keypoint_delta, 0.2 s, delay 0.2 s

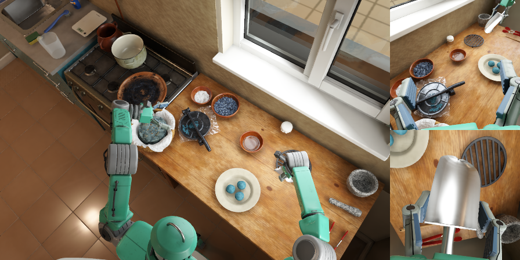R 273 1324 456, 4 99 12, 87 -10 48, 71. L -246 1162 693, 90 43 7, 15 -13 -98, 116. Base. Camera 1556, -10 88 47, 99 11 0

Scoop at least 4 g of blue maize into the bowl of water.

R503500497507498506491500496 L503499497500499500500499500 B508507506
